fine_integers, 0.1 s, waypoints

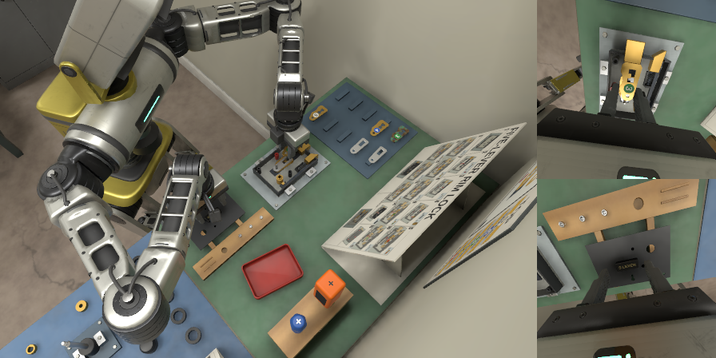R 249 -106 51, 0 0 -100, -49 -87 0, 61. L 384 112 62, -3 -2 -100, 83 -56 -1, 26. Base. Camera 551 -396 896, -20 43 -88, 95 31 -6
24929,-10620,5111,-30363,7999,-54,6094,38378,11212,6240,27661,14776,-642,2611,0,0,0

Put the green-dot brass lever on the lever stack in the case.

24966,-10587,5150,-30315,8133,32,6094,36750,8457,5242,27804,14869,-336,2203,-2,-2,-1
